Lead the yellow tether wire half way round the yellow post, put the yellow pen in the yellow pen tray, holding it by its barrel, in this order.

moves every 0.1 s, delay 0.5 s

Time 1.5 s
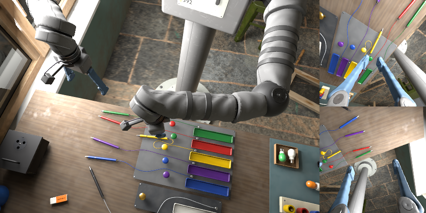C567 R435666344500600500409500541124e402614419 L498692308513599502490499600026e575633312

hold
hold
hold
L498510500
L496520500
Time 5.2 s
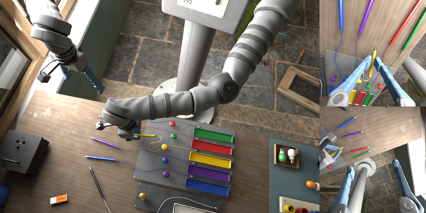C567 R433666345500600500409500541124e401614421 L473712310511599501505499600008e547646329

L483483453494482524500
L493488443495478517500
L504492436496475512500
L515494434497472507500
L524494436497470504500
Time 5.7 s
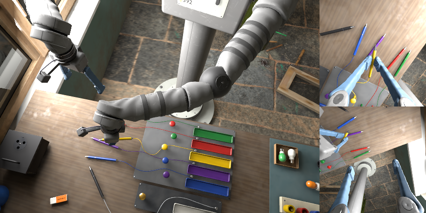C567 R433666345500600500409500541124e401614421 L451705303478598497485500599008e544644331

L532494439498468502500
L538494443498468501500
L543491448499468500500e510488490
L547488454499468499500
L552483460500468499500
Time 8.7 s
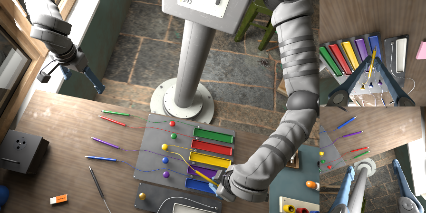C567 R433666345500600500409500541124e401614421 L550706264489599506447499415008e617653317

hold
hold
hold
hold
hold
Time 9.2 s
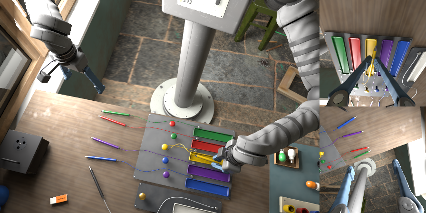C567 R433666345500600500409500541124e401614421 L554711282487599503469499405008e634651322

hold
L500505499
L500509498
L500512499
L500511499500500500510
L500508500500500500507
hold
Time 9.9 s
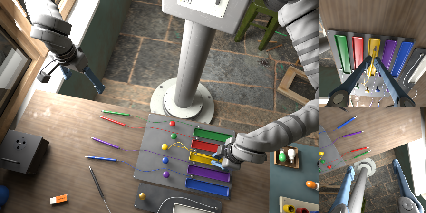C567 R433666345500600500409500541124e401614421 L554711284487599504471500404008e636647321

hold
hold
hold
hold
hold
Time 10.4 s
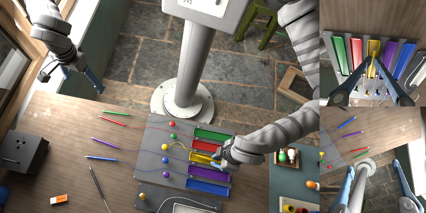C567 R433666345500600500409500541124e401614421 L554715283487599504471500404008e635649321

hold
L500492500500500500507
L500481500500500500531
L499464499e506464489
L500454500501500500540e508442485
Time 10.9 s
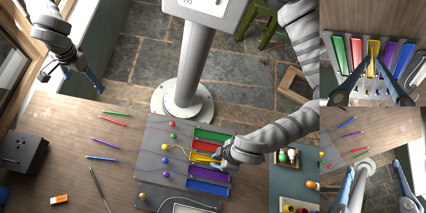C567 R433666345500600500409500541124e401614421 L554715283487599504471500404015e635649321

L500448499501500500540e508430485
L501448500501500500540e506435489
L501456500501500500528e504448494
L501466501e502463497
L501480501e501479499
L500491500
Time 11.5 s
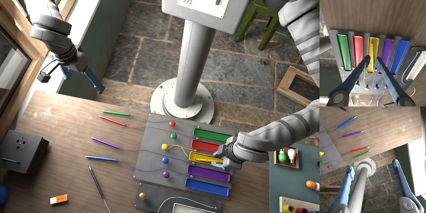C567 R433666345500600500409500541124e401614421 L553706283487599503471499404026e637640319

hold
L500500499500500500500
L500500500
hold
hold
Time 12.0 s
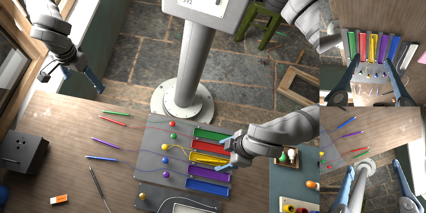C567 R433666345500600500409500541124e401614421 L554689283487599504471500404081e638619316

hold
hold
hold
hold
hold
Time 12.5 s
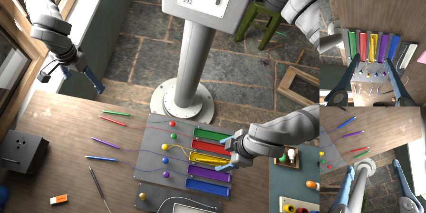C567 R433666345500600500409500541124e401614421 L554688283487599504471500404081e638619316

hold
hold
hold
hold
hold
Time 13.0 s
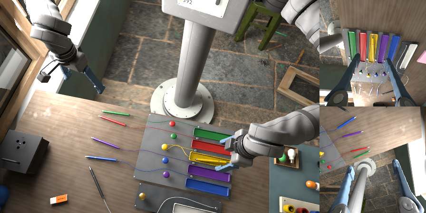C567 R433666345500600500409500541124e401614421 L554688283487599504471500404081e638619316

done
